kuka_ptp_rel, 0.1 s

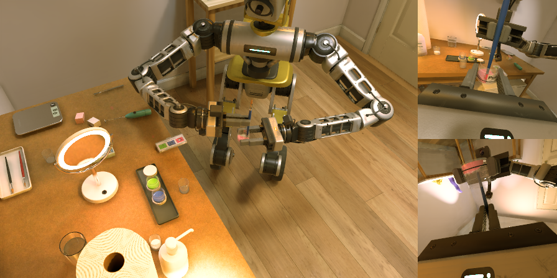R joints 70 40 -66 93 -25 53 -75, 446 3 939, -17 99 -3, -99 -17 0, 7. L joints 54 49 -69 116 137 -10 109, 447 -4 866, 34 -94 0, -94 -34 0, 40. Torso joints 220. Base. Camera 1212 58 1706, -65 -15 -75, -22 98 0

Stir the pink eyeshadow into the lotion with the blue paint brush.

R: PTP_REL {A1 -0.42, A2 1.14, A3 0.43, A4 0.58, A5 0.29, A6 0.58, A7 -0.16}
R: GRIP(0.0)
L: GRIP(29.7)
